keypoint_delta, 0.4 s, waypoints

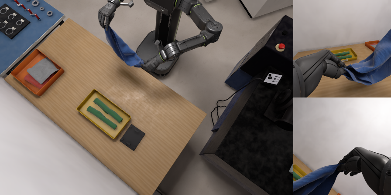R -207 793 608, -28 77 -57, -38 -64 -67, 0, tips 12 39 105, 19 44 106, 3 39 106, -11 38 102, -23 40 92. L -23 989 498, -54 77 34, 54 1 84, 0, tips 12 -38 103, 18 -46 107, 3 -38 105, -11 -38 102, -24 -40 91. Base. Camera 2095, 0 96 28, 100 0 0

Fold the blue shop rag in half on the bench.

R506496497494499502495499502t507540474i497475487m502489493r500500500l500500500 L499505500499498503499498503t505468478i497527486m502511493l500499500 B500500500
